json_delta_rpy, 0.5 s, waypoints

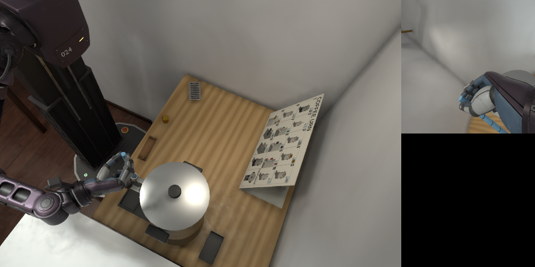R 461 -196 474, -20 98 0, 98 20 -3, 7, tips 13 29 105, 20 48 105, 4 48 105, -9 36 47, -18 35 43. Base. Camera 748 -350 1152, -21 42 -88, 85 53 5

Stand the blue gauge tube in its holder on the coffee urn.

{"arm": {"position": {"x": -0.4, "y": 1.0, "z": -92.0}, "grip": 0.00, "thumb": {"thumb_x": 1.1, "thumb_y": 17.9, "thumb_z": -6.2}, "index": {"index_x": -1.4, "index_y": -10.3, "index_z": -3.9}, "middle": {"middle_x": -0.1, "middle_y": -7.5, "middle_z": -3.5}, "ring": {"ring_x": -0.2, "ring_y": 0.3, "ring_z": -0.1}, "little": {"little_x": 0.3, "little_y": 0.0, "little_z": 0.0}}, "base": {"forward": 0.0, "left": 0.1, "turn_left": 0.0}}
